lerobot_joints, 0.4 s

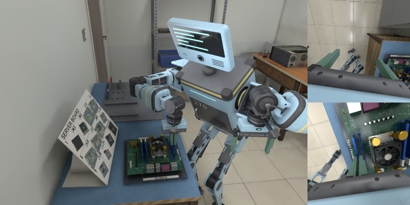R joints 124 7 -85 97 -87 95 35, 436 46 83, 0 0 -100, 83 -56 0, 5. L joints 151 75 -88 119 113 -113 93, 380 379 225, -1 0 -100, 71 -71 -1, 110. Torso joints 337. Base. Camera 1036 612 751, -57 -67 -48, -76 65 -1
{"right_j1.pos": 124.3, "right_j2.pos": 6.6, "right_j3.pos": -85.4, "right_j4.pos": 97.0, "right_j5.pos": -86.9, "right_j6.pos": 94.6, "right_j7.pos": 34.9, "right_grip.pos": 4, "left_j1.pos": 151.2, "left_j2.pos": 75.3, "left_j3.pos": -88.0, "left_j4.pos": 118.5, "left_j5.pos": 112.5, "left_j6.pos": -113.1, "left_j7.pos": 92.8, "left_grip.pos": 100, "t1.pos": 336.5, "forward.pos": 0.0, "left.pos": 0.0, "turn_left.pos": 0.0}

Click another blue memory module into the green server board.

{"right_j1.pos": 123.5, "right_j2.pos": 6.6, "right_j3.pos": -86.1, "right_j4.pos": 97.0, "right_j5.pos": -87.8, "right_j6.pos": 93.9, "right_j7.pos": 34.8, "right_grip.pos": 0, "left_j1.pos": 151.2, "left_j2.pos": 75.3, "left_j3.pos": -88.0, "left_j4.pos": 118.4, "left_j5.pos": 112.5, "left_j6.pos": -113.1, "left_j7.pos": 92.8, "left_grip.pos": 100, "t1.pos": 336.5, "forward.pos": 0.0, "left.pos": -0.1, "turn_left.pos": 0.0}
